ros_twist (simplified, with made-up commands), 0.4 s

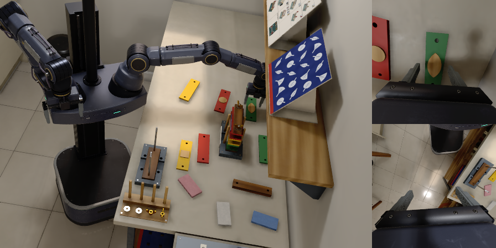R 391 -212 382, 0 0 -100, 0 100 0, 110. L 262 796 44, 0 -1 -100, 52 85 -1, 72. Base. Camera 1502 -373 1535, -59 37 -72, 41 90 13

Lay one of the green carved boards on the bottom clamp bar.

right_twist: {linear: {x: 0.000, y: 0.000, z: 0.000}, angular: {x: 0.00, y: 0.00, z: 0.00}}
right_gripper: {position: 0.110}
left_twist: {linear: {x: -0.001, y: 0.003, z: -0.067}, angular: {x: 0.02, y: -0.01, z: 0.00}}
left_gripper: {position: 0.072}
cmd_vel: {linear: {x: 0.000, y: 0.000}, angular: {z: 0.000}}
